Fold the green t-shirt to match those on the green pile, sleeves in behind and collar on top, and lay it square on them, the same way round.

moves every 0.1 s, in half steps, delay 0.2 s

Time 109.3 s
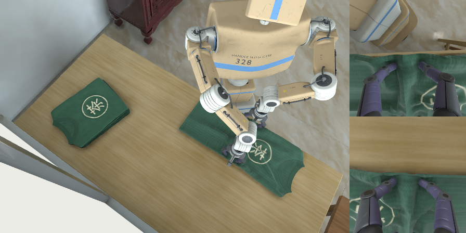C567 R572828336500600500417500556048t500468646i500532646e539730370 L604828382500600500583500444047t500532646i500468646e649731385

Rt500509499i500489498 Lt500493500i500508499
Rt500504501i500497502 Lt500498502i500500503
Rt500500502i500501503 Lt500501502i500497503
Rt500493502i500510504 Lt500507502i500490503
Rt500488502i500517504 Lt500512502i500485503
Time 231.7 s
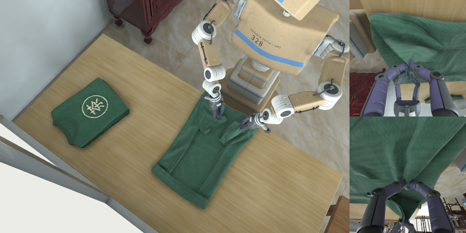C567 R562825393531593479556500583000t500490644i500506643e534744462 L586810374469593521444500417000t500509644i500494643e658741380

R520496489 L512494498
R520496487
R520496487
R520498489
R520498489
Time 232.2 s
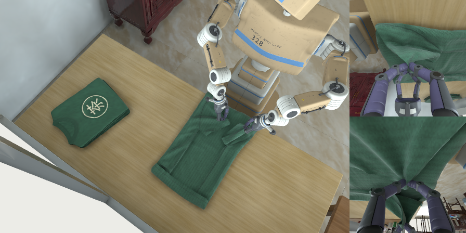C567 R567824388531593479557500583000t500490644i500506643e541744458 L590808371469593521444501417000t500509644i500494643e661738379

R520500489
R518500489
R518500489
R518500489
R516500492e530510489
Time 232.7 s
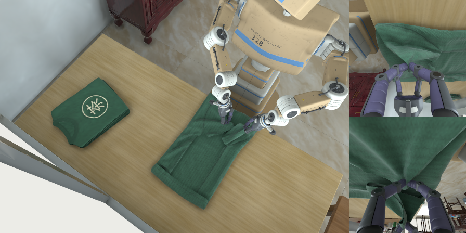C567 R572824384531593479557500583000t500490644i500506643e549746455 L590808371469593521444501417000t500509644i500494643e661738379

R514500494e522506493
R508500498
R504498500
hold
hold
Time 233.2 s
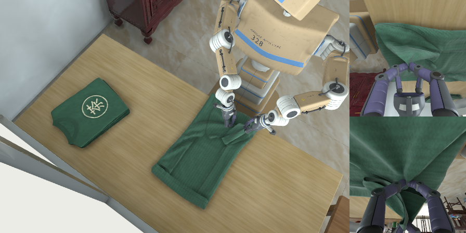C567 R576825381531593479556500583000t500490644i500506643e555747453 L590808371469593521444501417000t500509644i500494643e661738379

hold
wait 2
R500498508 L500496504
hold
R498496508
L500498504
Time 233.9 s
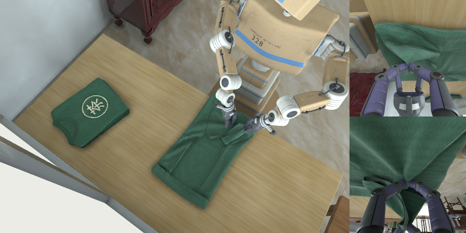C567 R576825380531593479556500583000t500490644i500506643e555747453 L590808371469593521444501417000t500509644i500494643e661738379

hold
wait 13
R502500504
R504504502
R506506502
R506506504
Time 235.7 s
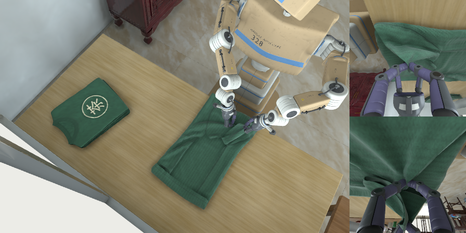C567 R576825380531593479557500582000t500490644i500506643e555747453 L590808371469593521444501417000t500509644i500494643e661738379

R508502508t500514493i500481490
R508498514t500501499i500499499
R506496514t500492502i500511503
R504496512t500490502i500515503
R504498512t500488502i500517503
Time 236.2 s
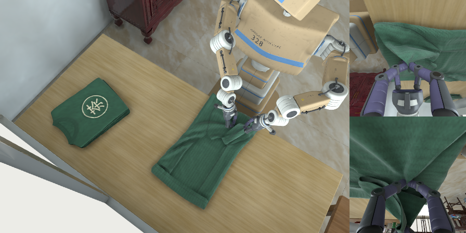C567 R578827381531593479557500582000t500490644i500506643e555748453 L590808371469593521444501417000t500509644i500494643e661738379

R504498512t500493501i500510502
R504496510t500495500i500506500
R502494510t500496500i500504500
R500484512
R494470512t500497500i500504500
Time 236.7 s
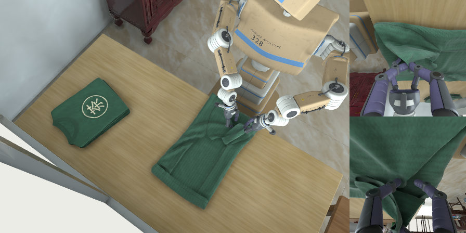C567 R579827383531593479557500582029t500477646i500522647e552747454 L590808371469593521444501417000t500509644i500494643e661738379

R488456514t500498500
R479450519t500498500
R471450525498500504500
R463454529494500508500t500499500i500501500
R457460531494500510500t500499500
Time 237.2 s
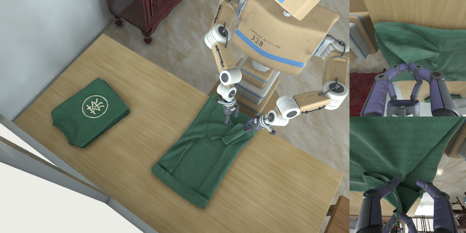C567 R576819385531593478557500582038t500473646i500527646e548741456 L590808371469593521444501417000t500509644i500494643e661738379

R451462531494500510500t500499500i500501500
R445464532494500510500i500501500
R439466534494500510500t500499500i500502500
R435472536494500510500t500499500 L496498506
R429476540494500510500t500499500 L492500510
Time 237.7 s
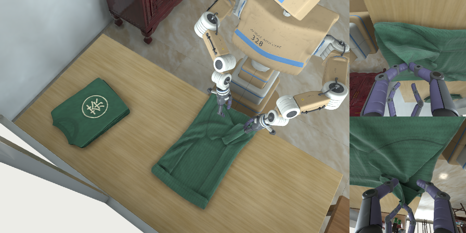C567 R564808392523593473556510582040t500471646i500528646e535732465 L590808371469593521444501417000t500509644i500494643e661738379

R421478542494502510500t500499500 L484502514
R423482538496502510500 L482502515e480496509
R451488525498500506500 L488500512e488482510
R486494512 Le498474508
L502496502500500502500e502472508
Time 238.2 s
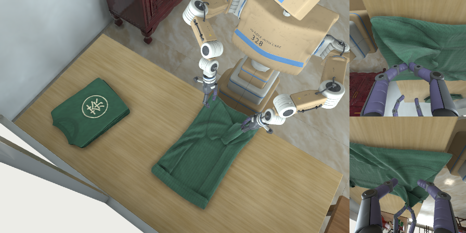C567 R544802402514593467556520580043t500470646i500530646e522727478 L586809373470593521444501417000t500509644i500494643e658738380

L504498500e502462512
Le498464514
Le494472514
R484498510498500502500t500499500i500501500 L494500508
R451494523496500506500 L482502515
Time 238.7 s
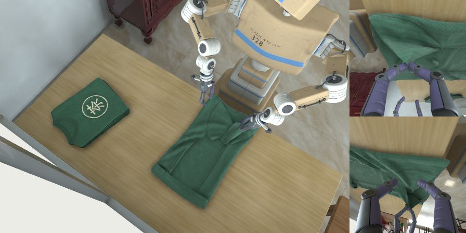C567 R542802403513593467555521581043t500470646i500530646e521726480 L586809373469593521444500417000t500509644i500494643e659729383

R437494530496500506500 L469506521
R449496528496500506500 L465508523
R467496519 L465510523
R488496508 L467510523
L469510521
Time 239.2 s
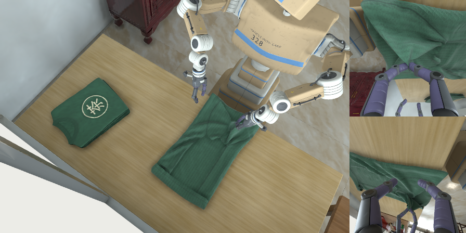C567 R531801408510593464555525580045t500469646i500530646e515726487 L580810377469593521444501417000t500509644i500494643e654728386

L469510521
L469512523
L469514523
L469516521
L469516519
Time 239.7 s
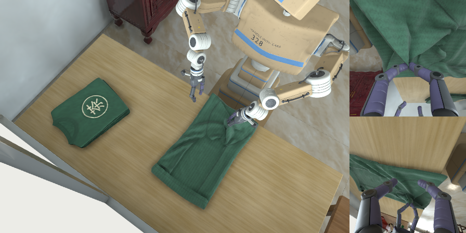C567 R529801408509593464554526580045t500469646i500530646e515726488 L570814383469593522444501417000t500509644i500494643e645733390

L471518521
L471518521
L471516521
L471514521
L473512519
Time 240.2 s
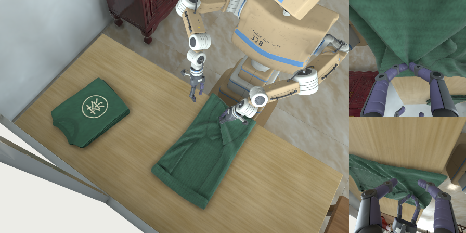C567 R529801408509593464554526580045t500469646i500530646e515726488 L561819388469593522444501417000t500509644i500494643e637739396

L477510517
L484508516
L490504512
L496500508
hold
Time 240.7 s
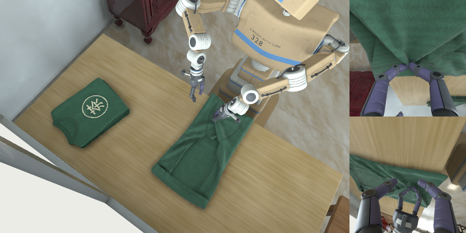C567 R529801408509593464554526580045t500469646i500530646e515726488 L554823392469593521444501417000t500509644i500494643e629745403

hold
hold
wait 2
R504496498 L508498500
L510498498
hold
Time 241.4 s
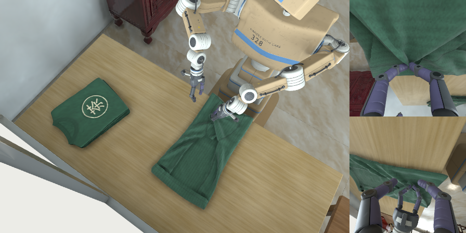C567 R529801408509593464554526580045t500469646i500530646e515726488 L553824393469593521444500417000t500509644i500494643e628746404

R504498500
hold
hold
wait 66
Le500500500
hold
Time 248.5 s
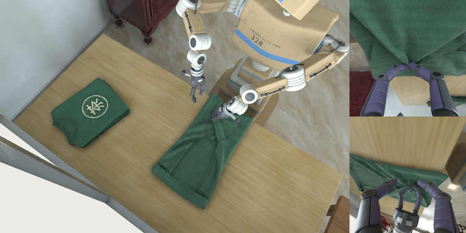C567 R529801408509593464554526580045t500469646i500530646e515726487 L553824393469593521444500417000t500509644i500494643e629746403

Le502496500
L502500502
L502502504
L502504504
L504504504t500482491i500524486
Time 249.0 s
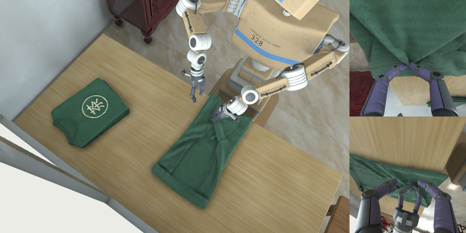C567 R529801408509593464554526580045t500469646i500530646e515726487 L553824393469593521444500417000t500509644i500494643e629744403

L508500508t500490496i500513494
L510498510t500504500i500495501
L510496510t500509502i500488503
L508496508t500513502i500483503
L508496508
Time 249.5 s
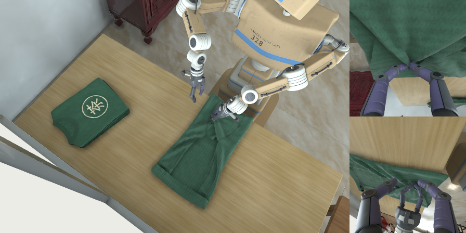C567 R529801408509593464554526580045t500469646i500530646e515726487 L553825394469593521444500417002t500511644i500493644e630744402

L508498506t500507500i500490501
L510498506i500496500
L510492506t500502500i500498500e502506498
L508484502i500499500
L510476498t500502500i500498500
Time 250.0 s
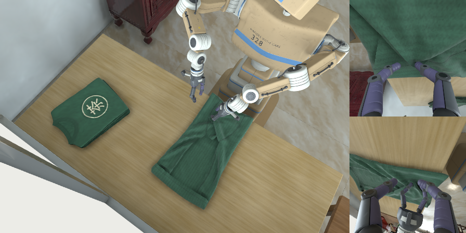C567 R529801408509593464554526580045t500469646i500530646e515726487 L555825396469593521444500417031t500524646i500476647e631742401

L512464496t500501500
L516458492498500500500t500502500i500498500
L522458491496500500500t500501500
R504496500 L524462487492500502500
R504496496498500502500 L526466485486498506500
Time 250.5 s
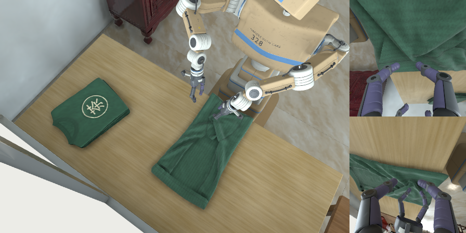C567 R529801408509593464554526580045t500469646i500530646e515726487 L557817394469593520444499417035t500526646i500474647e633737400

R506498492496502504500t500501500i500499500 L529470481482498505500
R508498488494502506500 L529472477480498505500
R508498484492500508500t500502500i500497500 L529474473480498505500
R511500480492500510500t500506499i500492499 L531476469480498507500
R511500480492502510500t500502500i500498500 L531478467480498507500
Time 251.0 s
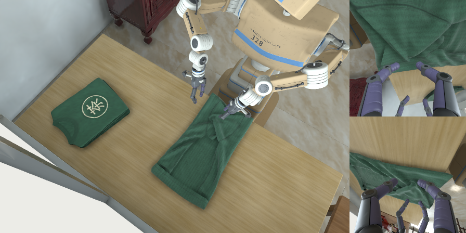C567 R530801405506592460554530578043t500470646i500530646e516726487 L563810389464593506446484417036t500527646i500474647e642727395

R511498480492502510500t500499500i500501500 L533478463480498505500
R511498482490502510500t500499500i500502500 L533480457480498505500
R511500482490500510500i500501500 L533484455480500505500
R511500480492500510500t500502500i500497500 L535488453480498505500e533498481
R509500480492502510500t500506499i500492498 L538488447480498505500
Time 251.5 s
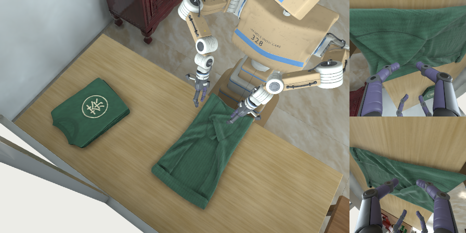C567 R532802400497588453552541575039t500472646i500527646e517727484 L571804378459590488449466421036t500527646i500474647e651719392

R509498480492502508500t500501500i500498500e514496484 L538492449482498505500
R509498482492502508500i500502501e512498486 L533494453482498505500
R506498486492500508500 L527496463486498504500e523512483
R506500492494500506500 L519496473490500502500e519518481
R504498494i500501500 L513498482494500502500
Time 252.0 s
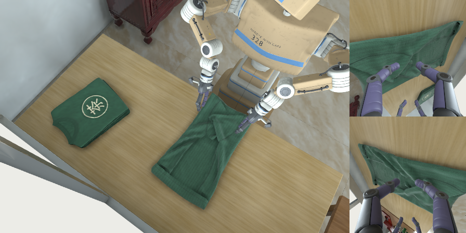C567 R533802394490584447549551571034t500474646i500525646e520726480 L580803364454584472452450428036t500527646i500474647e661718387

L508498492
L504498500
hold
hold
hold
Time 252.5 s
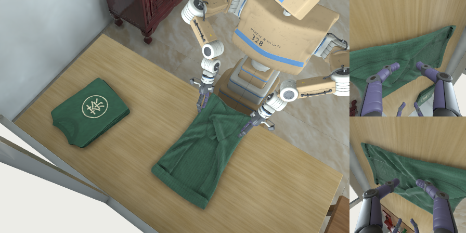C567 R534802393488583445548553570036t500474646i500526647e521727479 L582802360453583469453447430036t500527646i500474647e665720385

hold
L498498502
R500498504
hold
hold
hold
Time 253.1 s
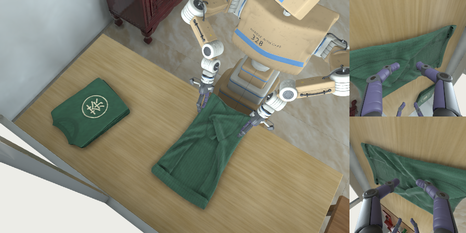C567 R534802393488583445548553570036t500474646i500526647e521727479 L581803360454583469452447430036t500527646i500474647e664720385

B501500500
B504500500
B509500500
L500498500 B515500500
B521500500
B525500500
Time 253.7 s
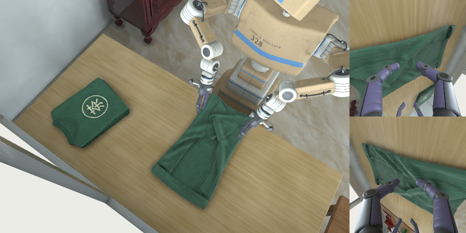C567 R532802391488583445548553570036t500474646i500526647e520727477 L580802358454583469453447430036t500527646i500474647e663720383

B529500500
B534500500
B538500500
B540500500
B541500500
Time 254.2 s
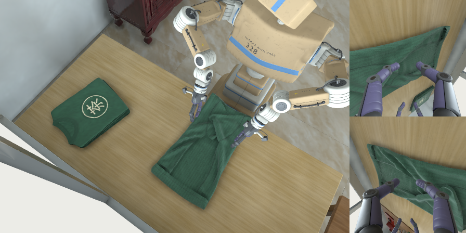C567 R523802378488583445548553570036t500474646i500526647e512727466 L571802345454583469453447430036t500527646i500474647e655720372

B543501499
B544501499
B544500500
B542500500
B540500500
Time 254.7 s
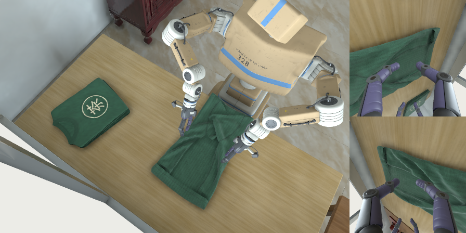C567 R511802359488583445548553570036t500474646i500526647e500727447 L558803326453583469452447430036t500527646i500474647e642720353

B538500500
B536500500
B531500500
B527500500
B522500500
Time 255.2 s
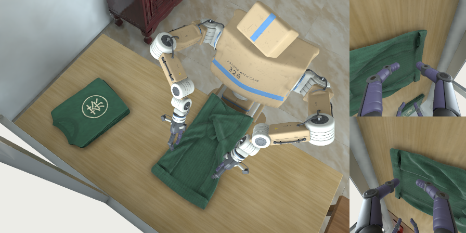C567 R499803342488583445548553570036t500474646i500526647e488727430 L547803309454583469452447430036t500527646i500474647e631720335

B518500500
B513500500
B507500500
hold
hold
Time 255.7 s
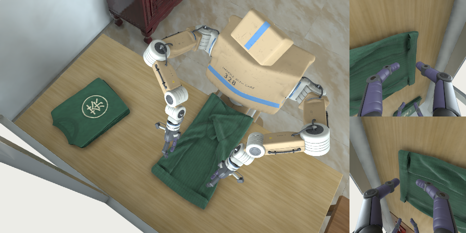C567 R493803334488583445548553570036t500474646i500526647e481727420 L541803301454583469452447430036t500527646i500474647e624720326

hold
hold
hold
hold
hold
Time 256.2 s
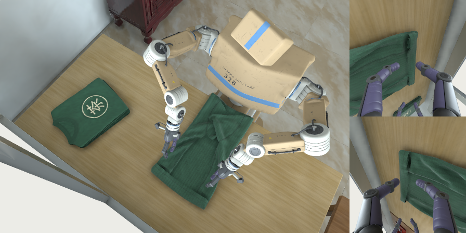C567 R493802334488583445548553570036t500474646i500526647e481727420 L541802301454583469452447430036t500527646i500474647e624720325

R502496502500502498500 L502496502502498500500
R504496500500506496500 L500496502504494502500
R506498498498510494500 L498498504504490504500
R506498498498512494500t500499500i500501500 L498498504506488504500t500501500i500499500
R506498498498514492500 L496498506508484504500
R508498496498518490500t500499500 L496498506510482506500t500501500
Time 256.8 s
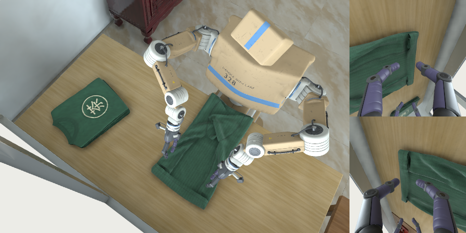C567 R494802333488583445552552568036t500474646i500526647e481727419 L541803301454583469456448427036t500527646i500474647e624720325

R508500496498522488500 L496500504510480506500i500499500
R510502494498524486500t500499500i500501500 L496500504512478506500t500501500i500499500
R508502494498524486500 L494502504512476506500
R508502494498524486500t500498500i500501500 L494504504512474506500t500501500i500499500
R506504494496524486500i500501500 L494504504512476508500t500501500i500499500
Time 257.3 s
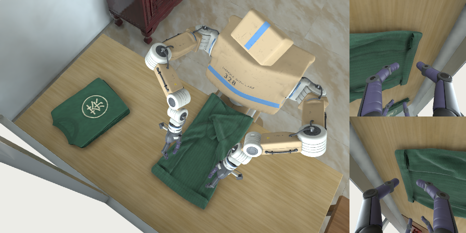C567 R496803332487584446568546556038t500472646i500527647e483729417 L539803302455584469472454416039t500528646i500473647e622722325

R506504494496524486500i500501500 L496504502512476508500t500501500i500498500
R506506494498524486500i500501500 L496506500514476508500t500501500
R506506494498524486500t500499500i500502500 L494506502512476506500t500501500
R504506494496524486500 L494508500512476506500t500501500
R504508494496524486500t500499500 L494508500512476508500t500501500i500499500
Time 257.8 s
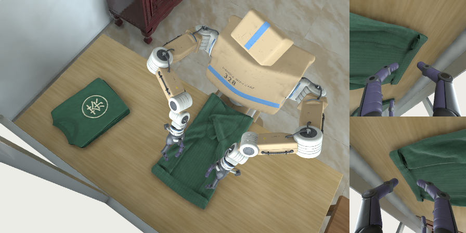C567 R497805330487584448585537538041t500471646i500528647e484732414 L538805302456584469496463407042t500529646i500471647e620725325

R502512494498524486500 L494510500512476508500t500501500
R502512494498524486500t500499500i500501500 L496512500512476506500t500502500i500498500
R502512494498524486500 L496512500514476506500t500501500i500499500
R502512494496524486500t500498500i500502500 L494514498514476508500t500501500i500499500
R500514494496524486500i500501500 L494514498512476508500t500501500i500499500e486516502
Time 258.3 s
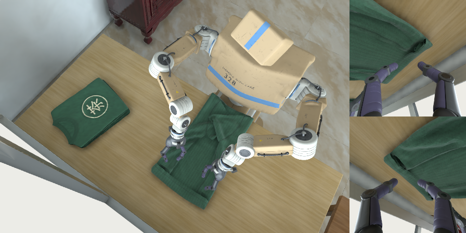C567 R498808327486585449595525517044t500469646i500530647e486736411 L536808301458585469519475405044t500531646i500470647e617729324

R500516494498524486500i500501500 L496516498512476506500
R500516494498524486500i500501500 L496516498512476506500t500501500i500499500
R500520494496524484500t500499500 L496518496512474508500t500501500i500498500
R498520494496524486500i500501500 L496520494512476508500t500501500
R496520494498522488500i500501500 L496520496512478506500i500499500
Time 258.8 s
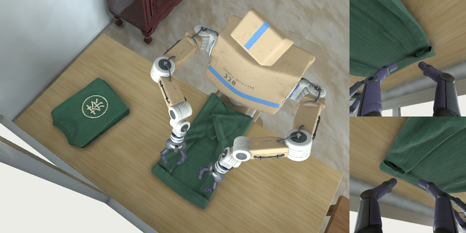C567 R497813325487586451599512494047t500468646i500531647e487741408 L534813300459586470542488410047t500532646i500469647e614734324

R498522494498518490500 L496524496510482506500
R498526496498512492500 L498526496506488504500
R498532496 L498532496502494502500
R496538496e508522492 L496538496
R496534496 L496534496
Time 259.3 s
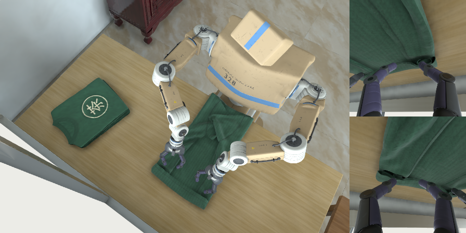C567 R497820323487587452597501476049t500467646i500532647e488747407 L533820298460587471558499418049t500533646i500467647e612740323

R496524498i500499500 L500524496t500499500i500502500
R498510502t500504500i500494499 L502510498t500495499i500507499
R498502504t500503500i500497500 Lt500497500i500503500
R498498504t500506499i500490498 L504498498t500494499i500508498
R498498504t500503500i500499500 Lt500498500i500501500
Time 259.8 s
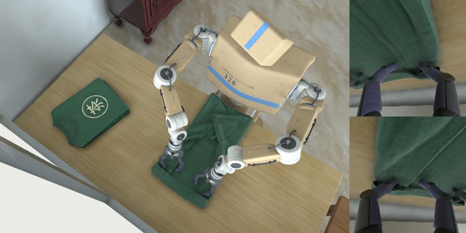C567 R495828322487587452597501476047t500467646i500531647e489751406 L532828297460587470559499419046t500532646i500469647e610746324

R498496504t500505499i500493498 L504496498t500496499i500506499
R496496504t500502501i500501501 L504496498t500501501i500498501
R496496504t500503499i500494499 L506496498t500496499i500506499
R496498504500502500500t500501501i500500501 Lt500498501i500501501
Rt500504499i500493499 L504496500t500495499i500508498
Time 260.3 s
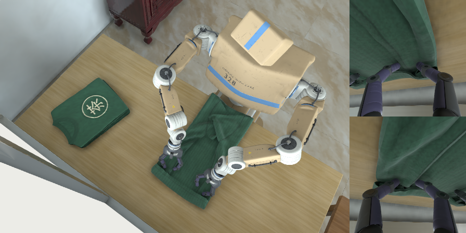C567 R494828322487587451597501476033t500474645i500524645e488751406 L532828296460587470559499419035t500527645i500475646e611746323

R498496504t500511498i500485496 L504498498t500498501i500501501
R498496504t500519494i500474490 L504498498t500493498i500511497
R498496504t500519493i500474489 L504498498t500485495i500521492
R498498504t500511496i500486494 L504496498t500480492i500528487
R496498504t500506499i500493499 Lt500485495i500520492
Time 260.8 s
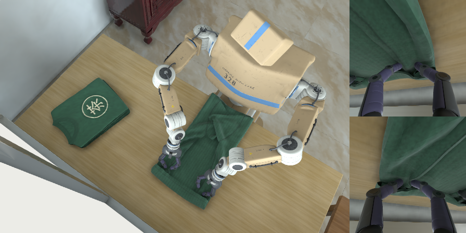C567 R493828322487587452597501475008t500485643i500510642e488751406 L533828295460587470559499419025t500522645i500481646e612746323

Rt500503500i500497500 L504496500t500493499i500509498
R498496504t500493504i500512506 L504496500t500495499i500506499
R498496504t500492504i500514506 L504498498t500496499i500504499
R496496502t500494503i500509505 L504498498t500496499i500503500
R496498502t500500501i500502501 L506498498t500497500i500502501
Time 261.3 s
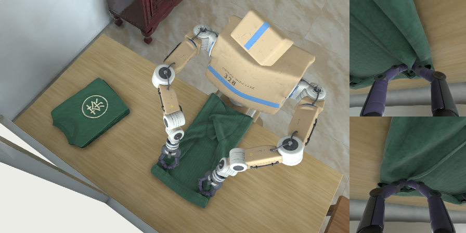C567 R492828323487587452597501475002t500488644i500507643e487751407 L534828294460587470559499419001t500512643i500494642e612746322

R498498504t500502499 Lt500496499i500504499
R498498504t500508497i500489496 L504496498t500492497i500510496
R496496504t500513495i500480492 L504496498t500489496i500513494
Rt500519491i500472485 L504498498t500482491i500522487
R498496504t500520490i500472483 L504498498t500480489i500526484
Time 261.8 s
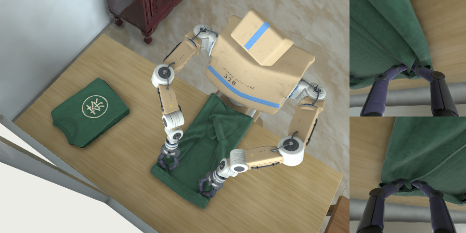C567 R491828323487587452597501475012t500485646i500514646e487751407 L534828293460587470559499419001t500511644i500494643e613746322

R498498504i500472483 L506498498t500480489i500527484
R496498504
Rt500519490 L504496500t500480489
hold
hold
